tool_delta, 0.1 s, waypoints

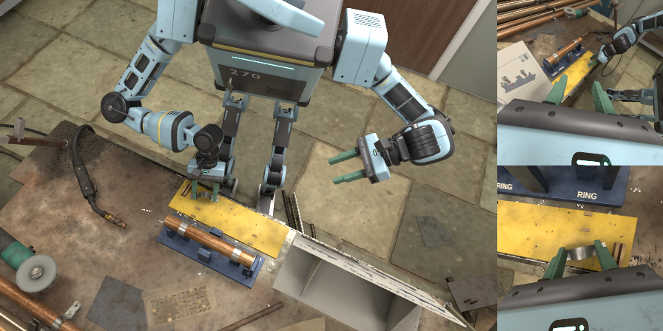R -55 1121 568, -4 88 -47, -100 -1 8, 52. L 286 830 506, -83 56 -6, -8 -1 100, 47. Base. Camera 1148, 7 85 52, 100 -8 0

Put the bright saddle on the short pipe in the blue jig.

R500500500501501499460 L500500500500500499500 B500500500
